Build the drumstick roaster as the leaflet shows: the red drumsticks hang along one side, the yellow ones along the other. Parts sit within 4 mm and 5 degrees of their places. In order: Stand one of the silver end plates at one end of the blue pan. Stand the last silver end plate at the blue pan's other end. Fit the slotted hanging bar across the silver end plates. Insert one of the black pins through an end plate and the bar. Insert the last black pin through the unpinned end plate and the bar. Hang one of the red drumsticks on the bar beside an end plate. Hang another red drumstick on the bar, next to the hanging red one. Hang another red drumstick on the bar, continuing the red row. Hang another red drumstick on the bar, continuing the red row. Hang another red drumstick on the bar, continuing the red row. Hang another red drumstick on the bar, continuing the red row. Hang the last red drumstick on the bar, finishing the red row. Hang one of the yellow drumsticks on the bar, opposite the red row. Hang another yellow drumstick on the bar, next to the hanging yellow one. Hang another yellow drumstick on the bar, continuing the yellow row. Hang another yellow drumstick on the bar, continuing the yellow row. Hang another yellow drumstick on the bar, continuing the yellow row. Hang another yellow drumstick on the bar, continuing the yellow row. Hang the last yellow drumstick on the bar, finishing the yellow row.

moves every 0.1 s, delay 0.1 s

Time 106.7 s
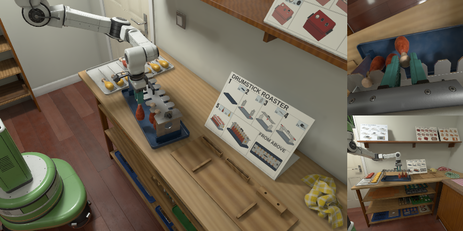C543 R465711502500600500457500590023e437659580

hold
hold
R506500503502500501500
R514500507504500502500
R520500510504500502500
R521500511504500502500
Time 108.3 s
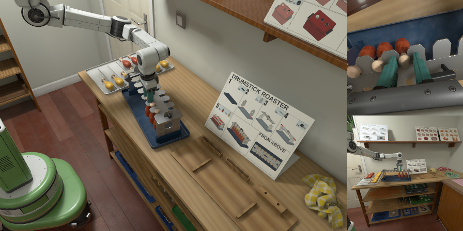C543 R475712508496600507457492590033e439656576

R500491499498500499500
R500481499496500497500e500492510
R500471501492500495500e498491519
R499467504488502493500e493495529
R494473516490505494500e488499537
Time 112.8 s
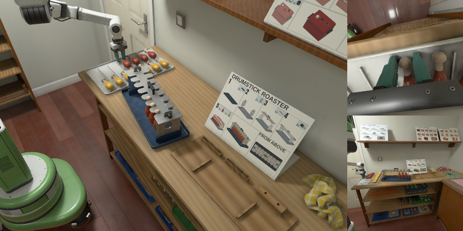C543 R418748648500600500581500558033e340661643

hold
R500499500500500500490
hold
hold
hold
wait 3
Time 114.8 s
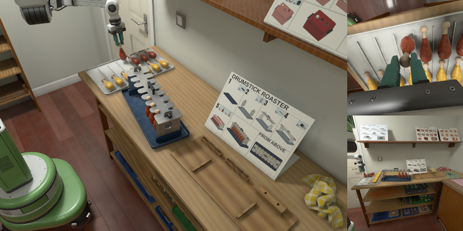C543 R421712643507599490581500559024e335646647

R506473474497494498492e500490502
R505487462499490500500e504495502
R505496452501486501500
R505500446501483500500
R505501444500482498504
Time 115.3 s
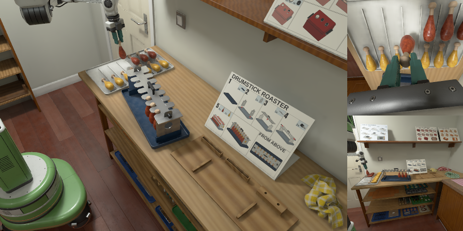C543 R424705622511599491567499574023e338644648

R505501443499482498500
R505501443497483499500
R505501443496483500500
R504501443495482501500e536516497
R504501443496482503500e545515495
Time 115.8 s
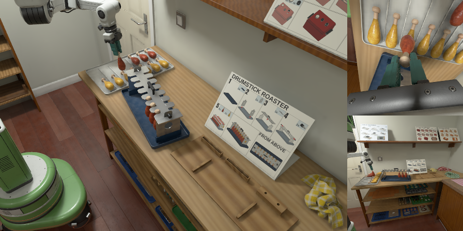C543 R427705591515599491540502592023e353652647

R504501443496483505500e554516490
R504501442497483506500e560517485
R505500443497483507500e563518478
R509501444498483507500e564517473
R513502445499483506500e564516466
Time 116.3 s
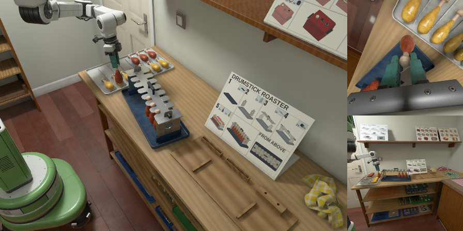C543 R430706561506599490509510599023e385661638

R518502447500483504500e562513460
R522502448501483504500e559509456
R525502450502483503500e557497456
R527502450503483502500e555487455
R528502451503484502500e548490452
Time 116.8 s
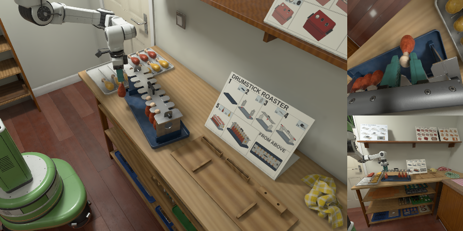C543 R441708534502600494478506597023e416662615

R528502452503484502500e540495449
R529504459503486501500e531497453
R529505468503489500500e523496461
R526505481
R521505492500498499500
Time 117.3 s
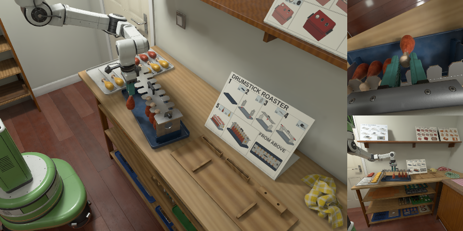C543 R456710514500600500457500590023e432660593

R512503499
hold
R501499501500500500500
hold
R501499501
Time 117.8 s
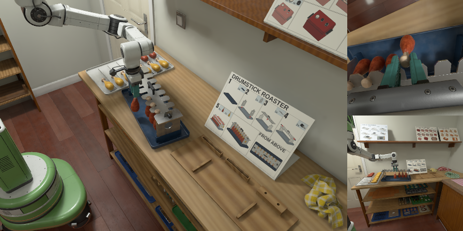C543 R459711514500600500457500590023e432660592

R506499504499500499500
R514499507497499498500
R520499510496499498500
R522500511496500498500
R517502508497500498500
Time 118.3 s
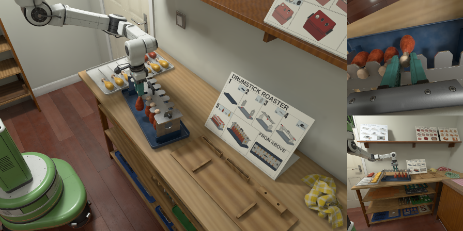C543 R466711518503600495456506590023e430661595

R511504505498500499510
R505503502
hold
hold
hold
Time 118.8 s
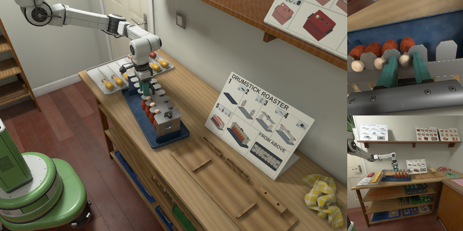C543 R469712519503600493456508590033e429662596

hold
hold
hold
R500492500498500499500e500495505
R500482499496500498500
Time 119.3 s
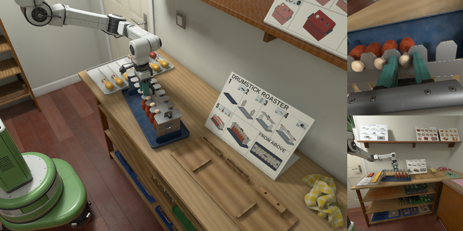C543 R469711519504600492456509590033e430661597

R501471500492501495500
R500466503489502493500
R496472514491504494500
R492483526496508496500
R489492539500511497500e475497536
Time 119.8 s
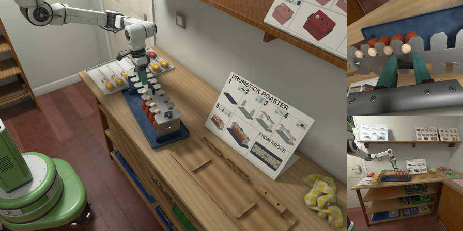C543 R468697524512597478464525590033e423660608

R486498549502514497500e469497539
R485500554503515497500e465497539
R485500554503515497500e462497537
R485499554504515496500
R485500553505515496500
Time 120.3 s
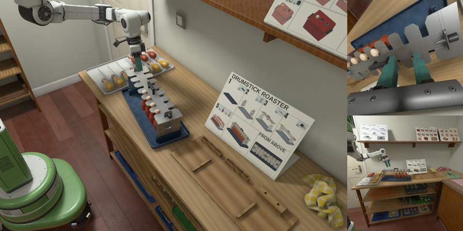C543 R461697552513597479491522597033e404658628

R485500553505515496500
R485500554505515497500e458492526
R485501555505514497500e458490523
R485503554506514498500
R485508553507514499500
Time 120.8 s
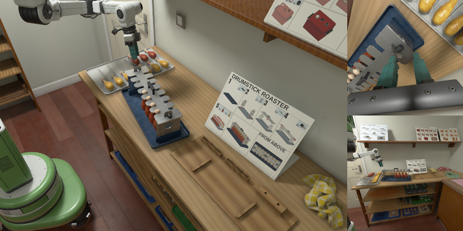C543 R453698581515598485518513598033e381655641

R485514552509514501500
R485520551509514503500e472493509
R485524549509514504500e477492507
R485525548508513505500e479493506
R485525548506513506500e483495504
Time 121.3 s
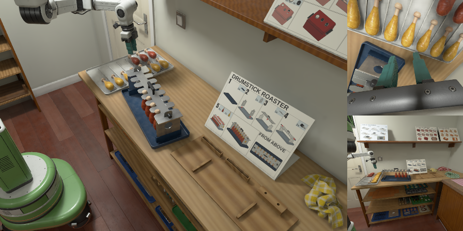C543 R446707605508600495540501591033e369653645

R486525548504513506500
R486525547502514504500
R486525546501514502500
R486525547501513501500
R486526547501513500500e483502500
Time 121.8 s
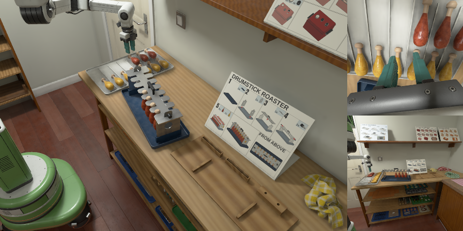C543 R437722633500600499563500577033e356653647

R487525547501514500500
R487524545501514500500
R488523542500512500500
R490517532500509500500
R494510520501506500500
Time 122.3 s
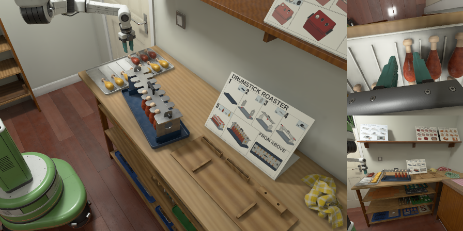C543 R431734655500600499579501561033e352656646

R497504509
hold
R500500500
hold
R501501500
R501505500500501500500
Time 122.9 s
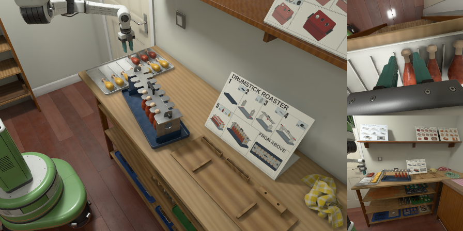C543 R430736658500600500580500560033e351656646

R501511500
R501521499
R501527499e505513495
R500523499e504510496
R499515500e503505498
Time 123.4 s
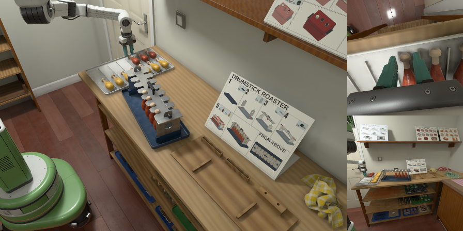C543 R431745658499600500581500559033e354661644

R500507501
R500503500
hold
R500500500
R500500500500500500490
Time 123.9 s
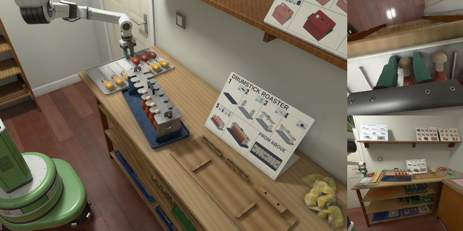C543 R431749658500600500581500559033e354662644

hold
hold
hold
hold
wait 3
R500491500
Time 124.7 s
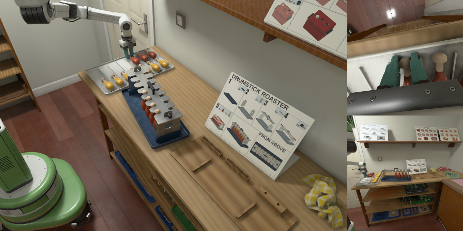C543 R431749658500600500581500559024e354662644

R500480499
R501464499
R502451498
R502444497e493470509
R502443497e495467509
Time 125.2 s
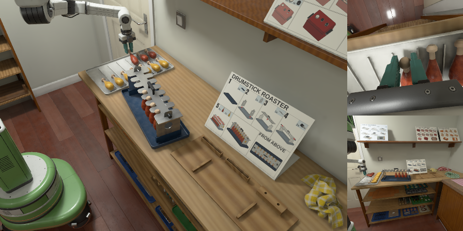C543 R431735657500600501581500559024e352656646

R502445497e496470507
R501448495e498472506
R501459488499497500500
R500473478499494500492
R500487464500490500500
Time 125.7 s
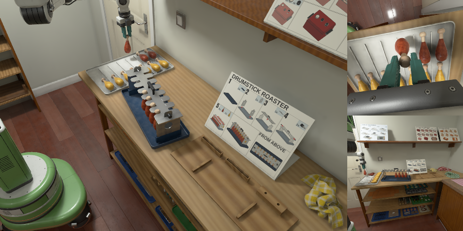C543 R432706653500600500579500561024e350640650

R499496452500486500500
R499500445499484498500
R498500443498483496500e499510498
R499501442497483495500e500512498
R499501442496483495500e504514497
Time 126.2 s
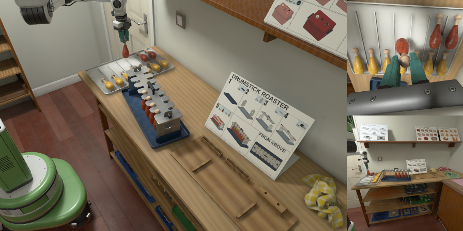C543 R431704627504600499560498580023e350644649

R499501442495483496500
R499500442494483497500
R498501442495483499500
R497500442495483502500
R497500442496483503500e537515493
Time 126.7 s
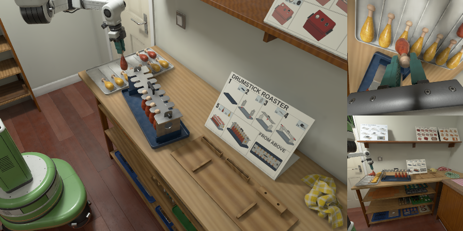C543 R431705599511599494535502594023e355652647

R498501443496483503500e541515490
R498501443497483504500
R499501443497483505500
R504501443499482505500
R509502445501482504500e563511468
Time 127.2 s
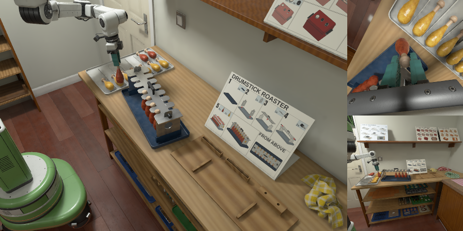C543 R430706565505599491501509600023e385663637

R516503446502483504500e567495466
R521503448502483503500e563492461
R525502450502483502500e555499455
R527503452502483502500e550495454
R529505459503485502500e544486459
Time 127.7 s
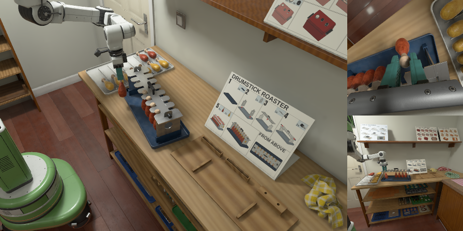C543 R440708537501600496470504595023e417661615

R530505468503489501500e534487464
R527506481502494500500
R521505492500497499500
R512503499
hold
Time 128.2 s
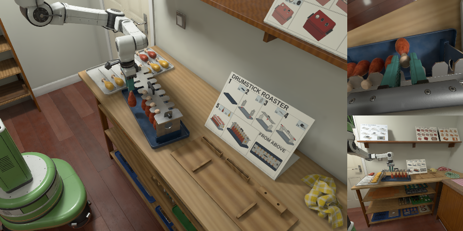C543 R453711526500600500456500590023e427658604

hold
hold
R506499503502500501500
R514499507504500502500
R519499510505500502500
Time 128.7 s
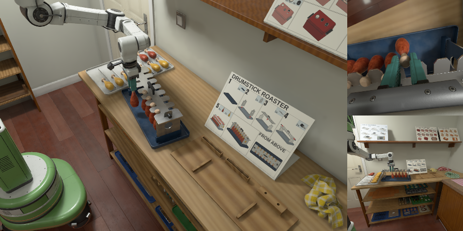C543 R455711526499600502456498590023e427658603

R521500511504500502500
R516502508503500501500
R510504505502500501510
R504503503
hold
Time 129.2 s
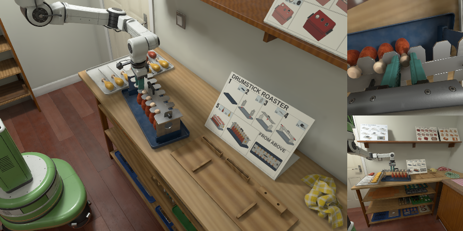C543 R463712531496600508456491590023e430655601

hold
hold
hold
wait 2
R500491499498500499500e500494503
R500481499496500497500e498491509
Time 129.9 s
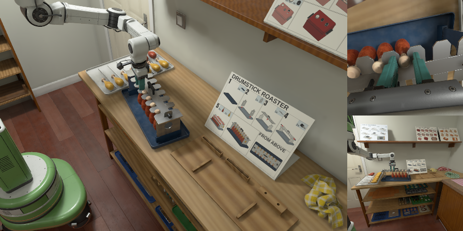C543 R463712531496600508456491590033e430655601

R501471501491501495500e492491518
R501467504488502493500
R499473517491505494500
R496484530495510496500
R494493544499513497500
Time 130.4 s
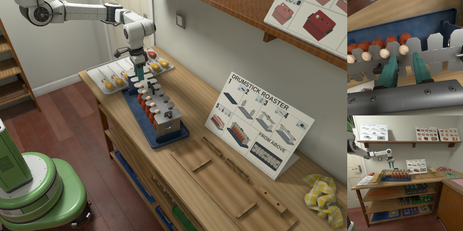C543 R463699534505600493460508591033e424652611

R492498553501515496500
R492499556502516496500e460494539
R492499557502516497500e458492536
R492500557503516497500e457493532
R492500557503516496500e455494529
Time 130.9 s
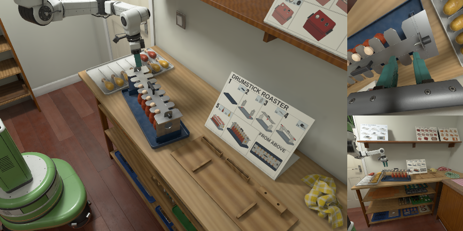C543 R459697564510599492489509599033e400649634

R492501557504517497500e457494525
R492503557504516498500e459494520
R492509556504516499500e461497516
R492515555505516501500e467497512
R491520553505516504500e474500508
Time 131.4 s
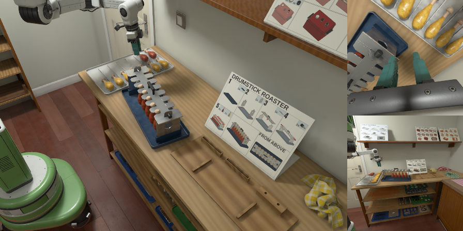C543 R455700594512599495520503598033e379647644

R491523551504515505500e481499505
R491525551504514506500
R491525551504515506500
R491525550503515505500
R491525550501515503500
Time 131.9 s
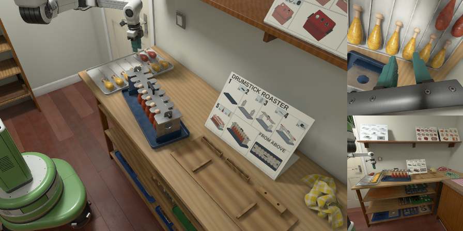C543 R450713621502600500546499589033e370648646

R491525551501515502500e489504501
R493525550501515500500e490503501
R493524550500514500500
R492524550500514500500
R493524549500515499500
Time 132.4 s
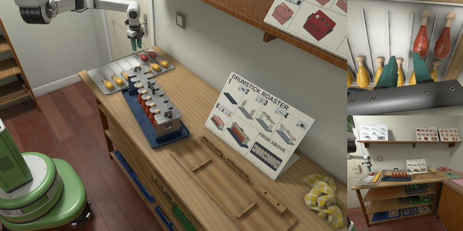C543 R446726648499600500568501574033e366651646

R493523545501514499500
R495517535501510499500
R497511523501507500500
R499505511
hold
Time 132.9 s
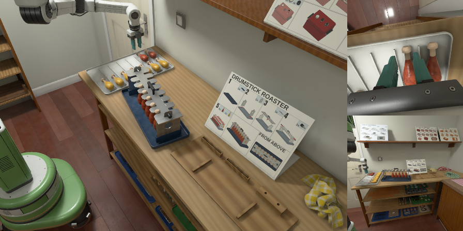C543 R443736667499600500580500559033e367655645

hold
hold
R500505500
R500512499e503504498
R501522499500501500500e505508496
R500527499e506513494
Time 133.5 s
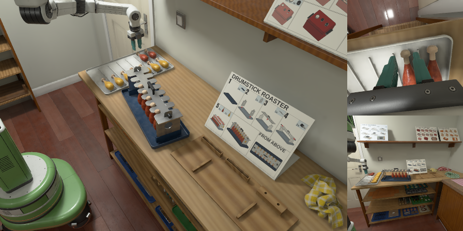C543 R443738667500600500580500559033e368656645

R500523499e505513494
R500514500e503507496
R500508500
R500504500
hold
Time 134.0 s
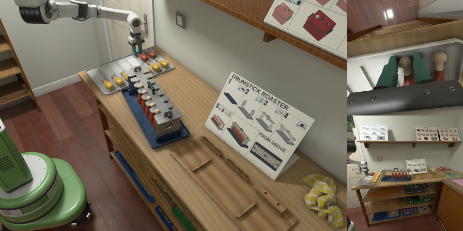C543 R444748667500600500581500559033e370661642

hold
R500499500500500500490
hold
hold
hold
hold
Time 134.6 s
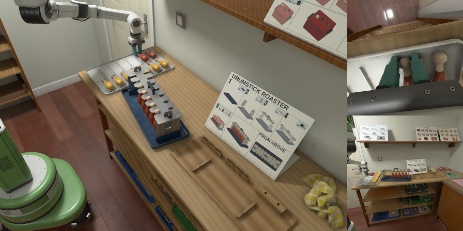C543 R444748667500600500581500559025e370661642

hold
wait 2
R500491499
R500480499
R501465499
R502453498
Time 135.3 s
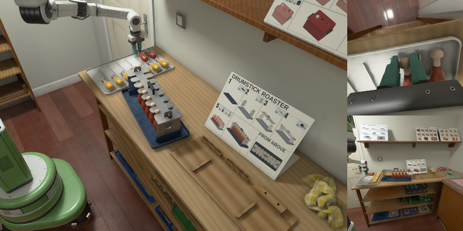C543 R444743667500600501581500559024e369659643

R502445497e492469511
R501444497e493468510
R502445497499500500500e495469508
R502448495
R500459489499497500500
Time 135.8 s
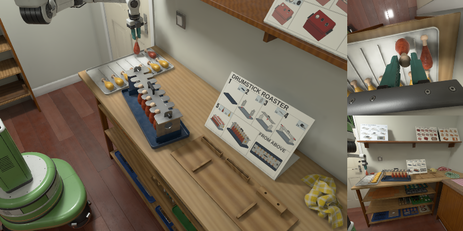C543 R445715666500600500581500559024e365645648

R498472480500494500500
R495486466500490500500
R493495454500486500492
R492500447499484500500e492503500
R492500445499483500500e494502500
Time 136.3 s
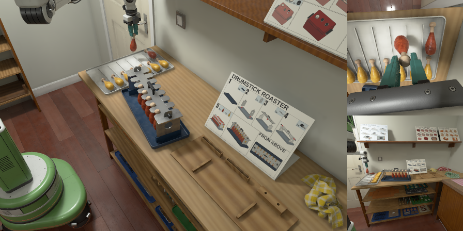C543 R442705646500600500568500574024e360639650

R492501444499483498500e493505500
R492502443498483496504e494510499
R492501443497483495500
R492500443496483496500
R492501443495483496500
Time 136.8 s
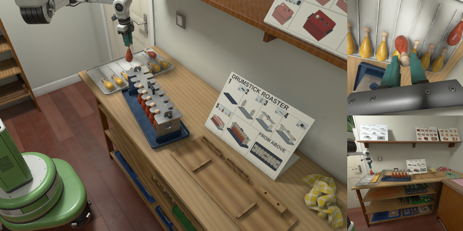C543 R438705619507600499544498590023e357643649

R493501443494483497500
R492500444495483499500e514514496
R491500444495483502500e524512494
R491501444496483504500e532513492
R491501444497483504500e537515489
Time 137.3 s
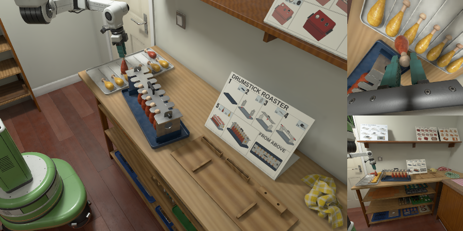C543 R434705589510599493514506599023e363651647

R491500444499483504500e543515486
R492501444500483505500e550515481
R499502445500482505500e557515472
R506502445501482505500e560516466
R514503447502482504500e561510461
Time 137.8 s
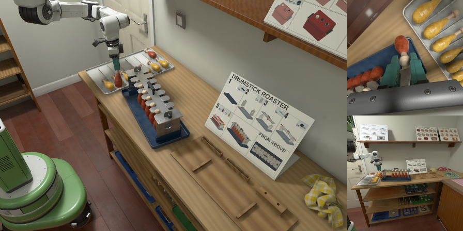C543 R431706560503600494482506598023e388659637

R520505450502483502500e559495461
R526506459502486501500e549491464
R529507469503489501500e538495467
R527506482502493501500
R521505492
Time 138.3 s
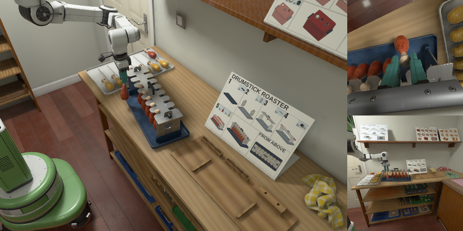C543 R444710538499600500457499590023e418659615

R511502499
hold
hold
R500500500
R501500500
R507499503502500501500
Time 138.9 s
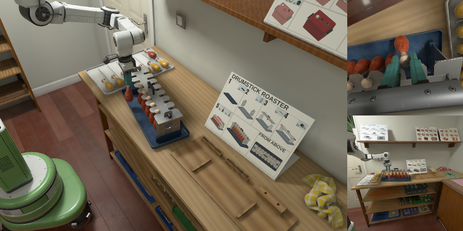C543 R447711537500600500457500590023e419659614

R514498507504500502500
R520499510505500502500
R521500511504500502500
R517502509503499501500
R511504506502499500510
